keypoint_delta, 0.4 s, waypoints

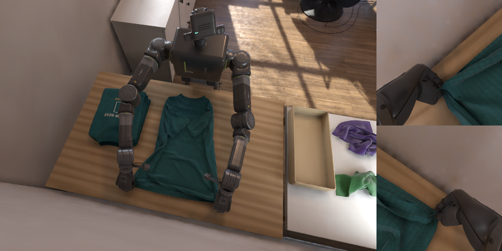R -304 1049 125, 1 100 3, -26 3 -96, 0, tips 15 43 124, 22 55 127, 3 52 125, -14 54 123, -29 54 110. L 132 1051 35, 1 100 3, 29 -3 96, 0, tips 15 -37 123, 22 -52 125, 2 -51 125, -13 -54 123, -29 -55 110. Base. Camera 1070, -1 92 40, 100 1 0

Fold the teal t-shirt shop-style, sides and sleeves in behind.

R501500502508500532488500459t500478501i499519499m501521500r500519499l501520500 L500500501511500534489501462t500516501i499478500m502477500r501481499l501480499 B500500500
